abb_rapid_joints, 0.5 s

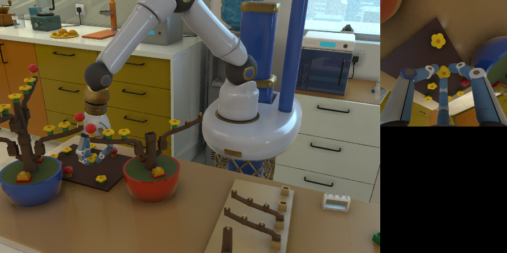R joints 42 38 10 95 -17 39 41, 493 -317 66, 9 -15 -98, 45 -87 18, 23, tips 0 -19 146, 18 10 146, -17 9 146. Torso joints 503. Base. Camera 1198 289 585, -84 -35 -42, -39 92 1
MoveAbsJ [41.8,38.0,10.4,95.4,-17.0,38.8,41.0], vmax, fine, tool0;
g_MoveTo 23.1;
Set_thumb [0.0,-19.1,145.6];
Set_index [17.9,9.6,145.7];
Set_middle [-16.8,9.4,145.7];
Set_torso [502.6];
Set_base [0.0,0.0,0.0];

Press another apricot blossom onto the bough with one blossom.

MoveAbsJ [38.6,21.2,7.0,108.4,-10.8,42.0,57.5], vmax, fine, tool0;
g_MoveTo 8.4;
Set_thumb [0.0,-3.3,137.4];
Set_index [-4.2,-2.3,132.7];
Set_middle [5.1,-2.6,131.9];
Set_base [0.1,0.0,0.0];
